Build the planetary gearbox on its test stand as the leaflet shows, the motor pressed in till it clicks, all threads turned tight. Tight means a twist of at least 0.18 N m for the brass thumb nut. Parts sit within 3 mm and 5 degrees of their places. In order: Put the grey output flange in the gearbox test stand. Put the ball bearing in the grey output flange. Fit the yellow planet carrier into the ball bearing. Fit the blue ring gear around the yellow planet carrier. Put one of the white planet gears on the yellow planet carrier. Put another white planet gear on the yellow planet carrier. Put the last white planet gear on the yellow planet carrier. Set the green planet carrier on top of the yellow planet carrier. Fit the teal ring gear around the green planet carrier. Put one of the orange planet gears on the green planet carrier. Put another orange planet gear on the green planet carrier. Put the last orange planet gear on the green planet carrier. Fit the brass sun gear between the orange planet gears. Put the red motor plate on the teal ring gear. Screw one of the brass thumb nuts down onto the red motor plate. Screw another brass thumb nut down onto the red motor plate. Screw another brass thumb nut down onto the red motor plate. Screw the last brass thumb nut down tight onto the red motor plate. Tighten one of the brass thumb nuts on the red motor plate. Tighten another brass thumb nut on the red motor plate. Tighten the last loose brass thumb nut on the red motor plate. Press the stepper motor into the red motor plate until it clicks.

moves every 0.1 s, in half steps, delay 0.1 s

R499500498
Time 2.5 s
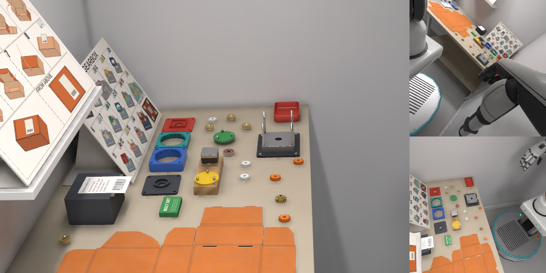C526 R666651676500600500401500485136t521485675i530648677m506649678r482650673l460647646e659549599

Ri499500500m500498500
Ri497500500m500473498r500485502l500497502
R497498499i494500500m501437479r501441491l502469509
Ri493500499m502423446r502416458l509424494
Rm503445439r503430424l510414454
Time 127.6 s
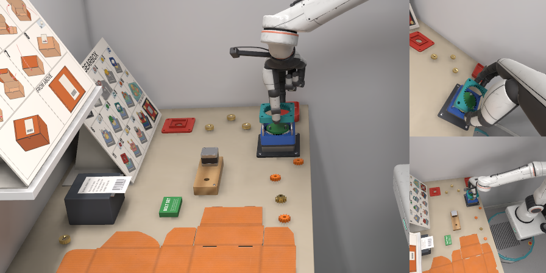C526 R534687669500600500511500599087t522513677i534621678m509621678r486561579l469559573e623580602

R500504500
R502506499498500501500
R503506500t500516499m499493500
R501504502
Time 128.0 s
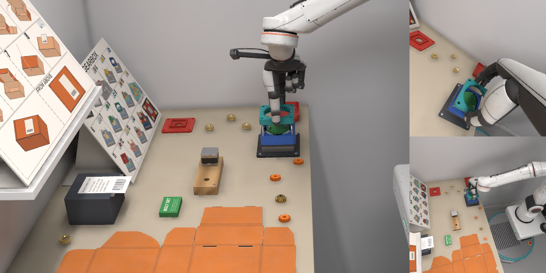C526 R534688669499600499511501599087t522513677i534621678m509621678r486561579l469559573e623580602

R500504500
R502502499
R502500499
hold
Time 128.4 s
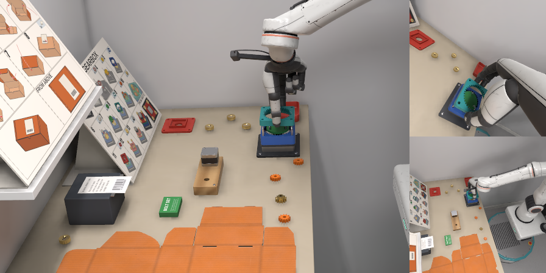C526 R534689669499600499511501599087t521513677i534621678m509622678r486561579l469559573e623580602

hold
R500502500
R500508500
R502516499
R502522499
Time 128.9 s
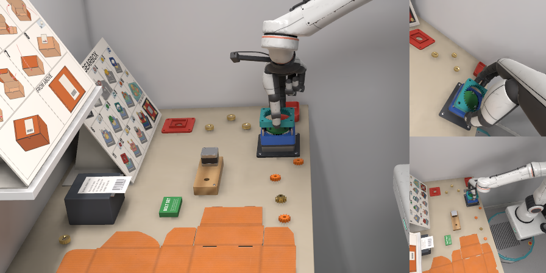C526 R534690669499600499511501599087t521513677i534621678m509622678r486561579l469559573e622580602

R502524499
R502522499
R500516500
R500508500500500500500
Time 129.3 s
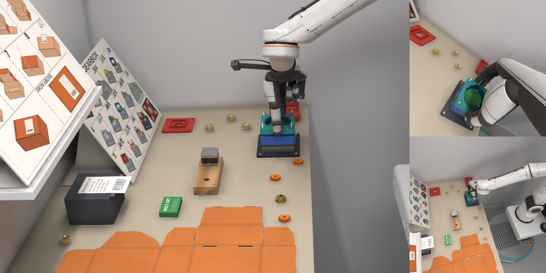C526 R534696669500600499511501599087t521513677i534621678m509622678r486561579l469559573e620580603

R503502500
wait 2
R500498500
R500500500t501512499i499494500m500494499
Rt500504500i500498500m500498500
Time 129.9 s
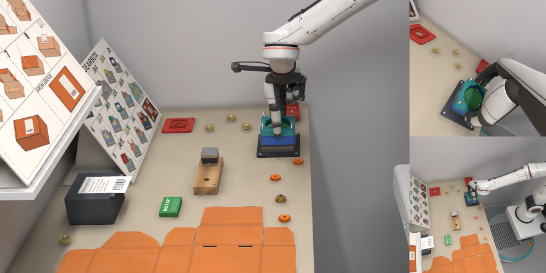C526 R534696669500600499511501599087t521513677i534621678m509622678r486561579l469559573e619580603

Rt500499500i500501500m500501500
Rt500499500m500502500
Rt500499500i500502500m500502500
Rt500498500i500503500m500503500
Rt500496500i500504500m500504500
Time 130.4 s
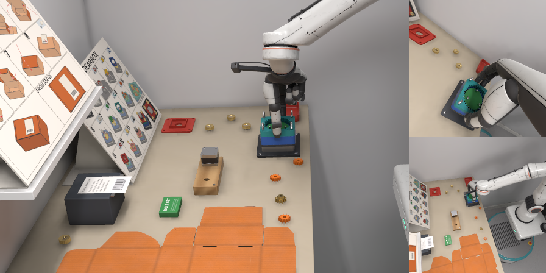C526 R534697669500600499511501599091t521511677i534623678m509624678r486561579l469559573e619580604

Rm500503500
Rm500501500r500498505l501498503
Rl501496505
Rr500497510l501498507
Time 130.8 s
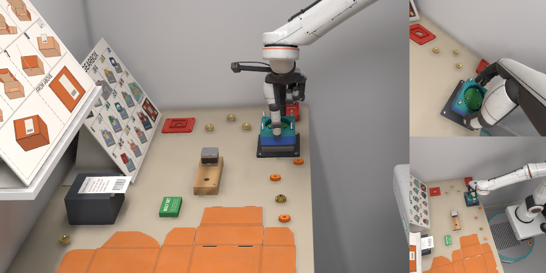C526 R534697669500600499511501599098t521507677i534627678m509627678r486560582l469558574e619580604

Rt501499500l500499505
Rr500500505
Rr500500503l500500502
Rr500500503l501500502
R502496499l501500502
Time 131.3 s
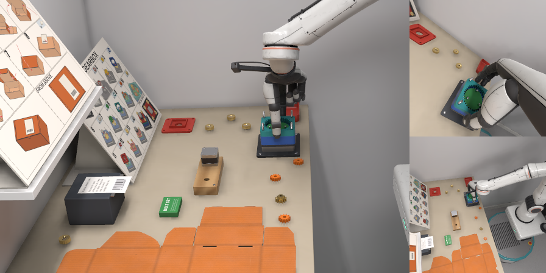C526 R534697669500600499511501599099t521507677i534627678m509627678r486558591l469556581e619580604

R502484499r500499502l501500503
R500470500
R500456500
R501448502
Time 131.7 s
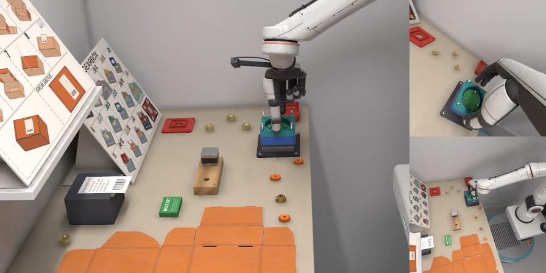C526 R534692669499600499511501599099t521507677i534627678m509627678r486557594l470556584e621580603

R503452500
R502464499
R502482499
hold
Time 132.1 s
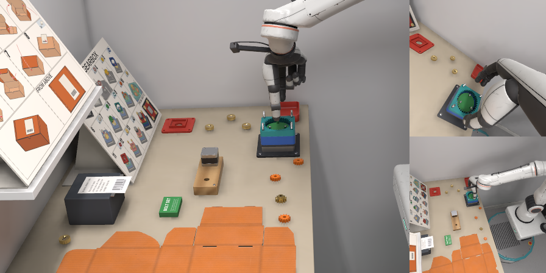C526 R534683669499600499511501599099t522507677i534627678m509627678r486557594l470556584e625579601

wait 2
R500498500t500499500i499501500m500499499
Rt500494500i497507501m499482495
Rt500487500i493514500m498452474
Rt500482499i491517499m499443448
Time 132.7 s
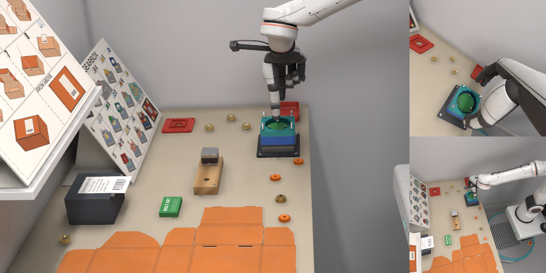C526 R534683669500600499511501599099t521505677i533629678m509622677r486557594l470556584e625579601

Rt500484498i491511498m501457442
Ri494507498m502483461
hold
Rm500499492
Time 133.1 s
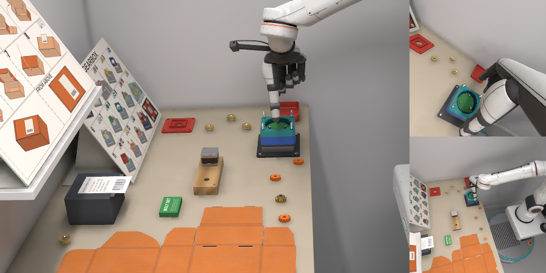C526 R534683669500600499511501599096t521485675i522644678m508562615r486557594l470556584e625579601

Ri500502499m500500494
hold
Rt500511502i500495502
R503500498t500517502i500492501
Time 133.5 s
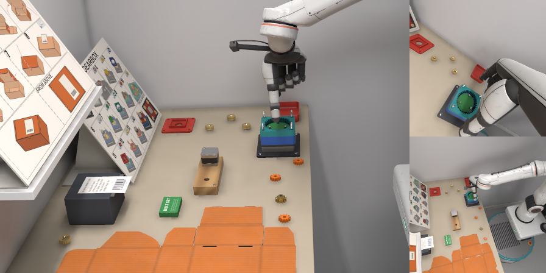C526 R534683669500600499511501599097t521484675i521645677m509562606r486557594l470556584e625579601

R504500495500502500500t500516501i500490500
R506498491500506500500t500511500i500489500
R506498488500508500500t500510499i500490499
R508500484500508500500t500512500i500489500
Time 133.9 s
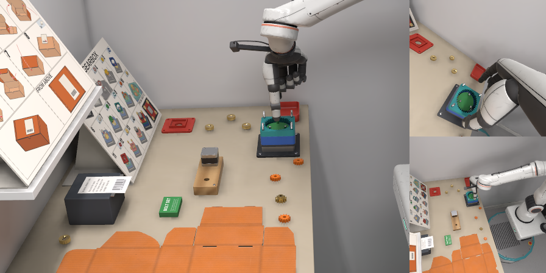C526 R534683668500600499513501599073t522503677i521633678m509562606r486557594l470556584e625579601

R510500480502510499500t500512500i500489500
R510500480502510499500t500511499i500488500
R511500482499510498500t500510495i500488495
R511500482499512498500t500509489i500488488
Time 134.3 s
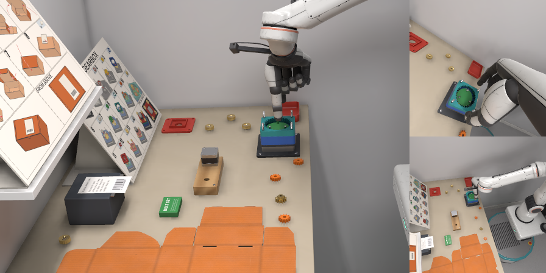C526 R536683664499600501520499598052t521517676i521618678m509562606r486557594l470556584e626579600

R510500480500512500500t501509483i502488479
R510500480500510500500t500504489i502490484
R510500480499510498500t501504490i502490491
R510502483499510498500t501508494i500497498
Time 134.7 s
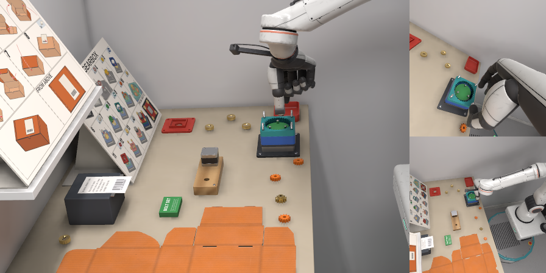C526 R538683660499600501528499596031t522529661i523601658m509562606r486557594l470556584e626579600

R510506483500510500500i500495500
R510510480500512500500t499499502i500499500
R510514480499512498500t500501501i501494498m500500498r500501498l500500499
R510518480499510498500t500498499i500498500m500501500r499500500l500499500
